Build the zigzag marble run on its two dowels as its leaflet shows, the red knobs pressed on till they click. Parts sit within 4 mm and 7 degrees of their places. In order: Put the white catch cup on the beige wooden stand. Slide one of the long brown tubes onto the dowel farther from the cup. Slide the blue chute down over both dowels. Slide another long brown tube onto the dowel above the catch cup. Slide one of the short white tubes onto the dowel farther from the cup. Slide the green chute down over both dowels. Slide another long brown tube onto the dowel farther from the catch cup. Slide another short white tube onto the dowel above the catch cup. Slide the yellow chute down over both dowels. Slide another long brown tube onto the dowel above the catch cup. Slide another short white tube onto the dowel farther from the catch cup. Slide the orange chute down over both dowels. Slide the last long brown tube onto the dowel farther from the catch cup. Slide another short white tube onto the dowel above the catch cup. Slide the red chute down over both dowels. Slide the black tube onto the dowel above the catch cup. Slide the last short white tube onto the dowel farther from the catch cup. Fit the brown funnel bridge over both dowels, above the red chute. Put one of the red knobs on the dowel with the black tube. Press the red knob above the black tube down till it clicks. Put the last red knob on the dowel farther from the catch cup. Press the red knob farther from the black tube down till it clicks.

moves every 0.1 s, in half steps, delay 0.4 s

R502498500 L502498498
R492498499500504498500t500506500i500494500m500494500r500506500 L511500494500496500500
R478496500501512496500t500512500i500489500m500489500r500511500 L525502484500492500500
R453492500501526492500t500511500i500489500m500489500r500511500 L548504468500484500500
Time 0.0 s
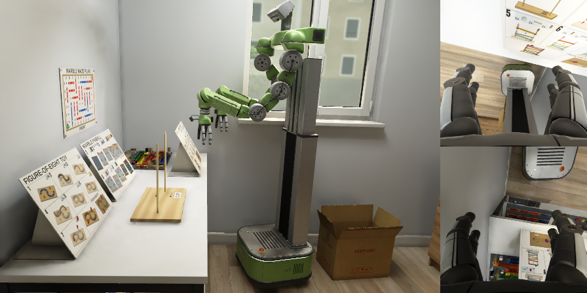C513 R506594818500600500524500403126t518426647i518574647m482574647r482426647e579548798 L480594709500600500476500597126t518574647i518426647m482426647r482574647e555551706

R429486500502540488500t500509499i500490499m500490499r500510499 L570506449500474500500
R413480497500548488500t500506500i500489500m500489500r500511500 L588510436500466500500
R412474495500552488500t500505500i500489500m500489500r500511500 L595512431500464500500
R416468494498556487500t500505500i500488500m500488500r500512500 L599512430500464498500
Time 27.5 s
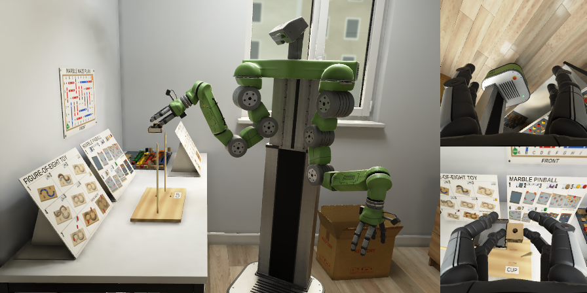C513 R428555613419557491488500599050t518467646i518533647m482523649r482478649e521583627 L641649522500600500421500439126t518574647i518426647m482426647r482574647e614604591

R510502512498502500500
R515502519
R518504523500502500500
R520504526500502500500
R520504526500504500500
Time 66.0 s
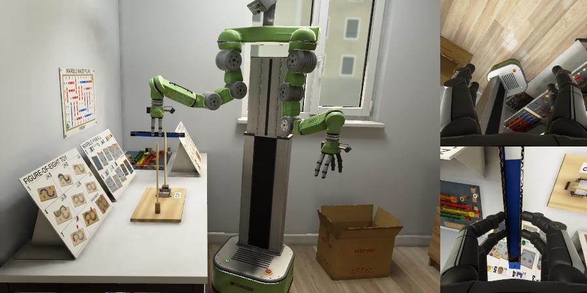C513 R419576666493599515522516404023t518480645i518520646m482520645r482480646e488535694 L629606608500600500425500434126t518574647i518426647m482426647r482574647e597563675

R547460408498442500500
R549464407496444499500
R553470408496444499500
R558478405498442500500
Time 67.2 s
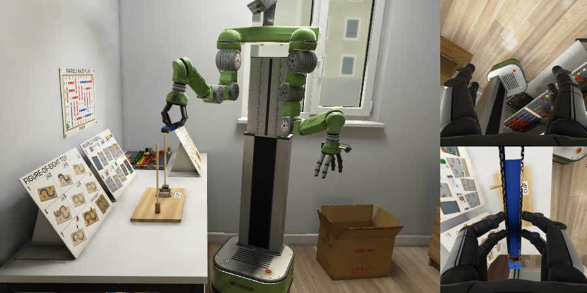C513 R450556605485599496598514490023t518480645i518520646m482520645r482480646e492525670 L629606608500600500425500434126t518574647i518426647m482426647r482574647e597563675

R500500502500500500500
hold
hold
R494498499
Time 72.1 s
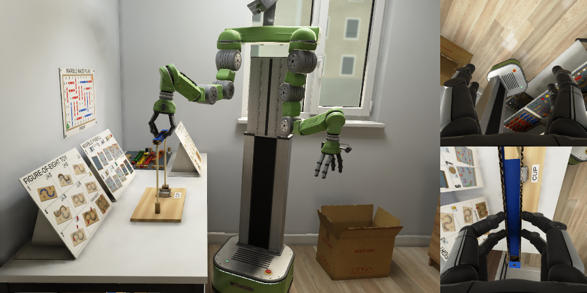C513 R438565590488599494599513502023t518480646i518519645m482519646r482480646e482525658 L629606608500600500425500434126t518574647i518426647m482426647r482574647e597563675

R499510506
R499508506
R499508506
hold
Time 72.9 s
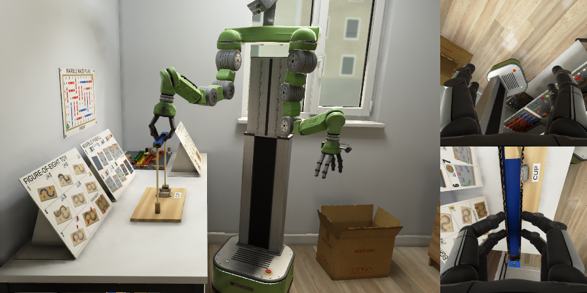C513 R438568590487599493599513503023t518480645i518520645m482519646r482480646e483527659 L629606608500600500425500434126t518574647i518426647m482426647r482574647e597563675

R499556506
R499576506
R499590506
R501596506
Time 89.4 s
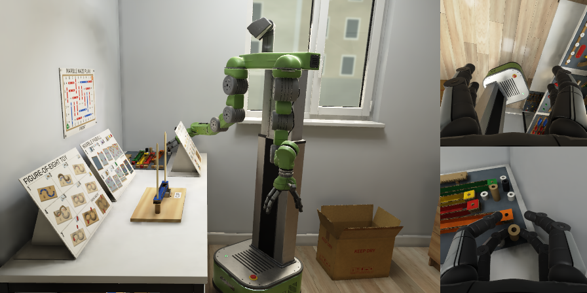C513 R412632827419557515519501598036t518474646i518526646m482517648r482484649e502577754 L571639576500600500402500482126t518574647i518426647m482426647r482574647e579597649

R451414472500476500500
R436412460500472500500
R430410447500472500500
R434410437500476500500
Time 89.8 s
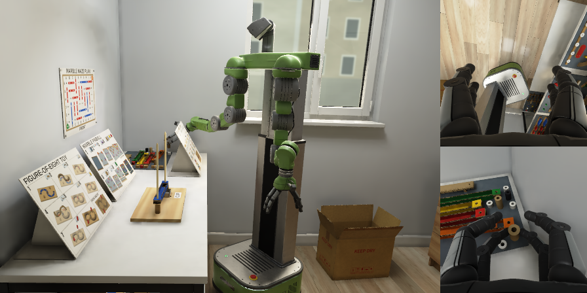C513 R411620826419557513516500599036t518474646i518526647m482517649r482484649e503574753 L572639576500600500402500482126t518574647i518426647m482426647r482574647e579597649

R437412428498480501500
R441414420498482501500
R446418412500486500500
R451424407500490500500
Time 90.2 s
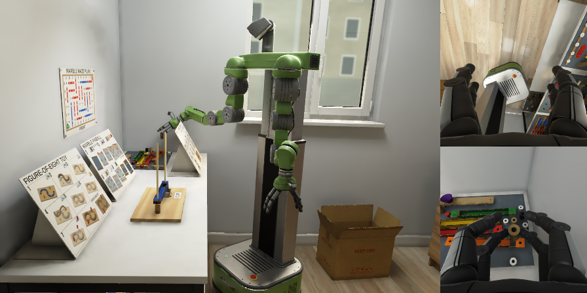C513 R398602818418558499498500600036t518474646i518526647m482517649r482484649e496567757 L571639576500600500402500482126t518574647i518426647m482426647r482574647e579597649

R457430400501492502500
R462434395501492502500
R471442390
R475444384498498501500
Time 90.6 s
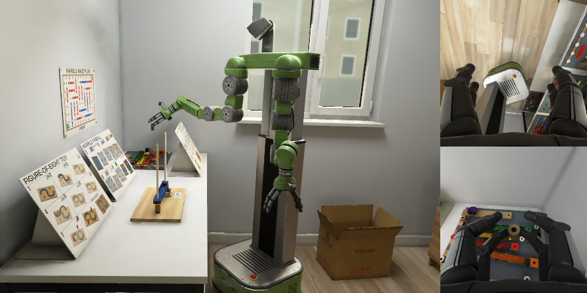C513 R385584801419558488486500599036t518474646i518526647m482517649r482484649e490560755 L571639576500600500402500482126t518574647i518426647m482426647r482574647e579597649

R483452382
R488456378
R494464376e502510455
R499468374e501524458 Le499504498
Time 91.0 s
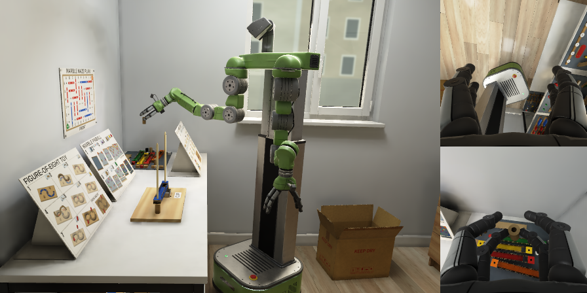C513 R376571779419557485481499598036t518474646i518526646m482517649r482484649e488557746 L571639576500600500402500482126t518574647i518426647m482426647r482574647e579597649

R507476374e505526456 Le500500500
R514478374e513514456
R520482374e511518456 Le500498500
R524486372e514516458
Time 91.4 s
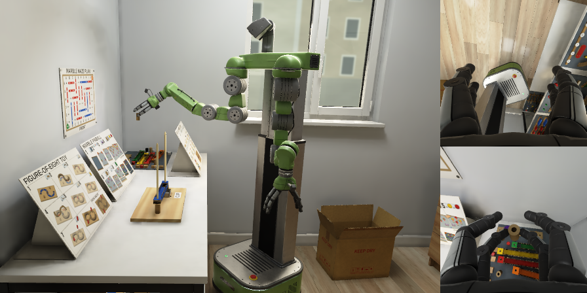C513 R373562753419557485481500598036t518474646i518526647m482517649r482484649e489557736 L571639576500600500402500482126t518574647i518426647m482426647r482574647e579597649

R531490374e518510458
R535492375e523504461
R540494378500496500500e518512465 Le500498500
R545498380e514518466 Le500496500
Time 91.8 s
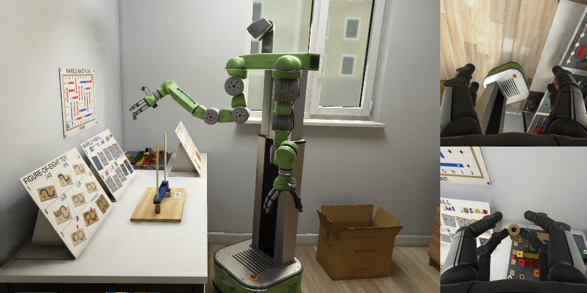C513 R375557726419557485481500598036t518474646i518526646m482517649r482484649e491562727 L571639576500600500402500482126t518574647i518426647m482426647r482574647e579597649

R550500383499494498500e517514467
R555500383497494499500e522506470
R560500386498492501500e522502472
R563500389500492500500e521502474
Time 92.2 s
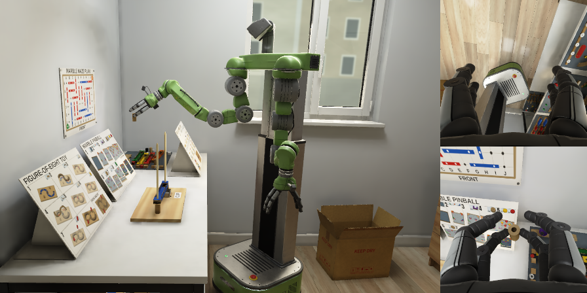C513 R382556699419557484481500598036t518474646i518526647m482517649r482484649e495564718 L571639575500600500402500482126t518574647i518426647m482426647r482574647e579597649

R568500392499490498500e520500477
R572498392499488498500e520498477
R576496398500488500500e520498479
R579494401500486500500e520498479
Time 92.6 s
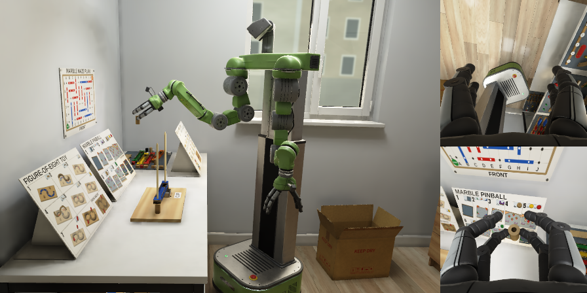C513 R393556675420557481477500597036t518474646i518526647m482517649r482484649e500566712 L571639576500600500402500482126t518574647i518426647m482426647r482574647e579597649

R585492405498484501500e519496479
R586490409497484499500e519494479
R586486415499484498500e517492480
R583484425499484498500e515492481
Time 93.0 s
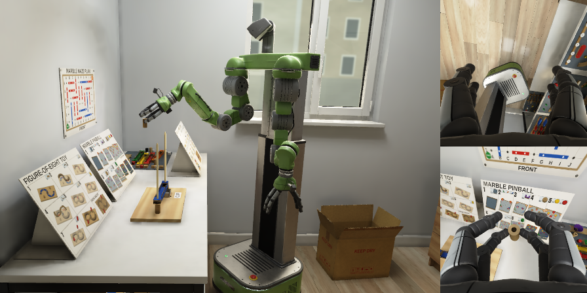C513 R408556651422557476470500595036t518474646i518526647m482517649r482484649e504566707 L572639575500600500402500482126t518574647i518426647m482426647r482574647e579597649

R562488446500486500500e512496486
R540492468500490500500e505502488
R520496485e498510488 Le500500500
R509498495e498508492
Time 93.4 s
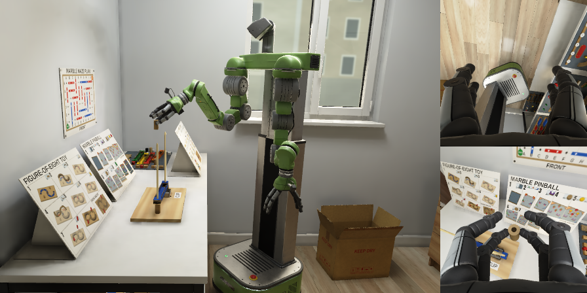C513 R426554631425557467460500592036t518474646i518526647m482517649r482484649e508565702 L572639575500600500402500482126t518574647i518426647m482426647r482574647e579597650

R503498501499498498500e497502499
Re498500501
hold
hold
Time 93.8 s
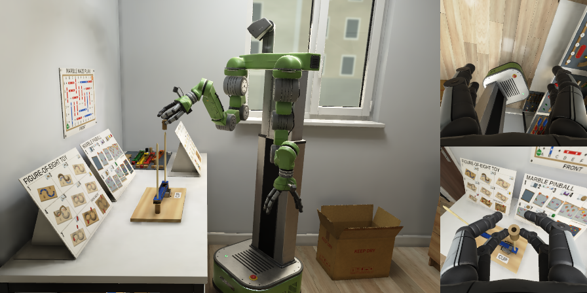C513 R436552623427557462454500589036t518474646i518526647m482517649r482484649e510565699 L572640575500600500402500482126t518574647i518426647m482426647r482574647e579597650

hold
hold
R501498504
R502498506
hold
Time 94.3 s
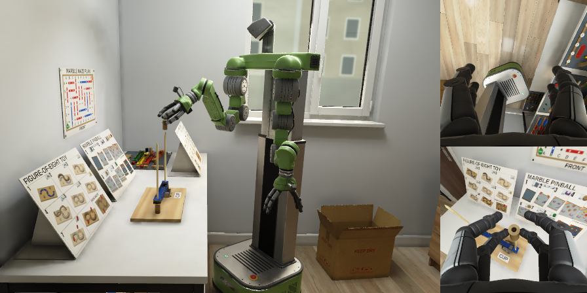C513 R436552622428558462453500588036t518474646i518526647m482517649r482484649e510566698 L572639575500600500402500482126t518574647i518426647m482426647r482574647e579597650

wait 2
R501500502
R501504502
R501508504
R501510504
R501510504
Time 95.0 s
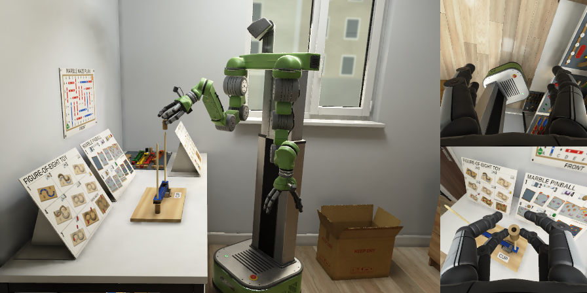C513 R436552623428558462453500588036t518474646i518526647m482517649r482484649e510566699 L572639575500600500402500482126t518574647i518426647m482426647r482574647e579597650

R501510504
R501510504
R501512504
R503510501501502502500
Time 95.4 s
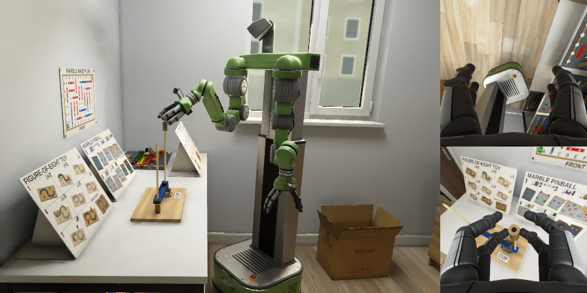C513 R436554623428558462453500588036t518474646i518526647m482517648r482484649e510567699 L572639575500600500402500482126t518574647i518426647m482426647r482574647e579597650

R503508501
R503504501500500500500
hold
hold
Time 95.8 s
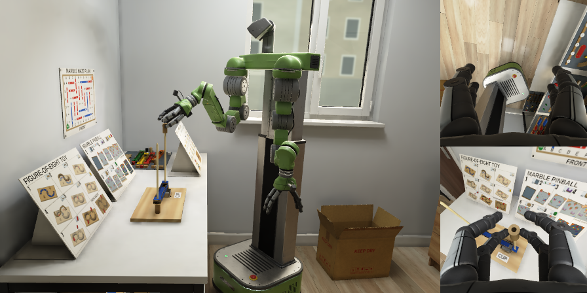C513 R436557623428558462453500588036t518474646i518526647m482517649r482484649e511568700 L572639575500600500402500482126t518574647i518426647m482426647r482574647e579597650

R501512504
R501530502
R501554504
R501574504
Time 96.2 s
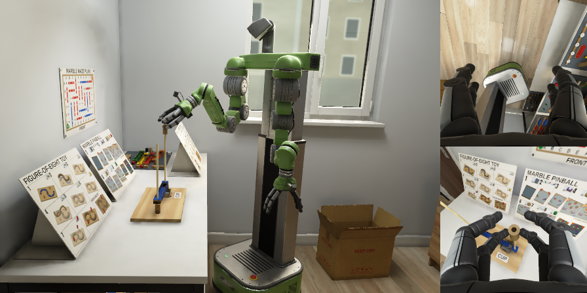C513 R436558623427558462454500589036t518474646i518526647m482517649r482484649e511568701 L572639575500600500402500482126t518574647i518426647m482426647r482574647e579597650

R501588504
R501594502
R501594502
R501594502
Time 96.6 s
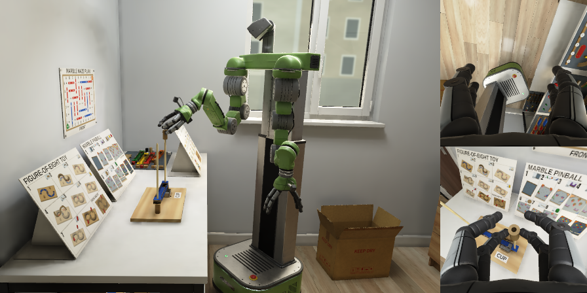C513 R436566623428558462454500589036t518474646i518526647m482517649r482484649e512571703 L572639575500600500402500482126t518574647i518426647m482426647r482574647e579597650

R503594503
R503594503
R501592504
R501588502
